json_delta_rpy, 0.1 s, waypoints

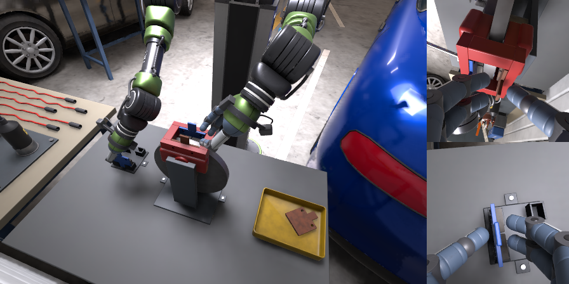R 560 -252 95, -13 -50 -86, -99 7 11, 18, tips 0 -18 145, 12 17 146, -12 17 146. L 581 70 311, -7 -60 -80, 98 9 -15, 17, tips 0 18 146, 12 -16 147, -12 -16 147. Base. Camera 913 181 675, -64 -18 -74, -31 95 3

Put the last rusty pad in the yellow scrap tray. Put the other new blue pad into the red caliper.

{"right": {"position": {"x": 0.2, "y": -0.2, "z": -1.2}, "rotation": {"roll": 0.0, "pitch": -0.1, "yaw": 0.0}, "grip": 0.15, "thumb": {"thumb_x": 0.0, "thumb_y": -1.0, "thumb_z": 0.2}, "index": {"index_x": 0.0, "index_y": -0.1, "index_z": 0.0}, "middle": {"middle_x": 0.0, "middle_y": 0.9, "middle_z": 0.4}}, "left": {"position": {"x": 5.4, "y": -39.9, "z": -9.1}, "rotation": {"roll": 2.5, "pitch": -2.2, "yaw": -9.1}, "thumb": {"thumb_x": 0.0, "thumb_y": 0.4, "thumb_z": -0.2}, "index": {"index_x": 0.0, "index_y": -0.4, "index_z": -0.9}, "middle": {"middle_x": 0.0, "middle_y": 0.8, "middle_z": -0.8}}, "base": {"forward": -0.1, "left": -0.8, "turn_left": 0.0}}
